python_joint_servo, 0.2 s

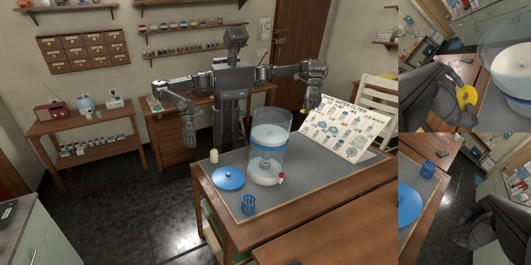R joints 97 71 -100 106 -114 56 -137, 553 -337 995, 1 0 -100, 100 0 1, 18, tips 13 24 104, 18 55 106, 4 54 105, -11 55 102, -23 57 92. L joints 108 44 -92 79 98 -65 14, 625 192 1145, -4 -9 -99, -91 41 0, 22, tips 14 -16 91, 14 -62 91, 5 -38 53, -8 -35 47, -18 -35 43. Torso joints 721. Base. Camera 1400 -374 1570, -85 7 -52, 13 99 -7
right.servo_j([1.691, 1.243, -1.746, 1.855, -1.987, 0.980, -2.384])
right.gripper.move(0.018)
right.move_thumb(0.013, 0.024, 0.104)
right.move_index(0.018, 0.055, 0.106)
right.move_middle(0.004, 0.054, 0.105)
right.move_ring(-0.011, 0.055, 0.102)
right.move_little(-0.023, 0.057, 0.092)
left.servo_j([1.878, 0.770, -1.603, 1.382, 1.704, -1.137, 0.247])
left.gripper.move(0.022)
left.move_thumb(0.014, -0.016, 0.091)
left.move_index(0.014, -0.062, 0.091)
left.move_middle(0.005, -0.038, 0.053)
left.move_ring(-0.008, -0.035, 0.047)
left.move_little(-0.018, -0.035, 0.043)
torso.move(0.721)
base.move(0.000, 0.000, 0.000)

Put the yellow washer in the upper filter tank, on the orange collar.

right.gripper.move(0.019)
right.move_thumb(0.013, 0.023, 0.104)
right.move_middle(0.003, 0.055, 0.105)
left.servo_j([1.887, 0.636, -1.557, 1.350, 1.740, -1.169, 0.228])
left.gripper.move(0.007)
left.move_thumb(0.014, -0.023, 0.089)
left.move_index(0.015, -0.055, 0.089)
left.move_ring(-0.008, -0.034, 0.048)
